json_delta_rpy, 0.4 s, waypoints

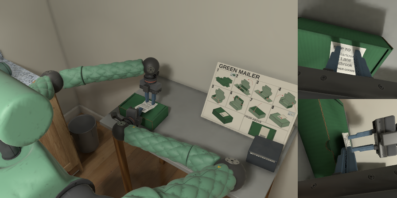R 717 201 85, 94 27 -22, 22 2 97, 0. L 809 207 79, -14 -1 -99, 2 -100 0, 31. Base. Camera -44 -540 1007, 58 52 -63, 62 -78 -7

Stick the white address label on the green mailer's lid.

{"right": {"position": {"x": -2.0, "y": -0.2, "z": 0.6}, "rotation": {"roll": -0.1, "pitch": 0.0, "yaw": 0.1}, "grip": 0.08}, "left": {"position": {"x": -0.3, "y": 0.1, "z": -4.4}, "rotation": {"roll": 0.1, "pitch": 0.1, "yaw": 0.0}}, "base": {"forward": -0.1, "left": 0.0, "turn_left": 0.0}}
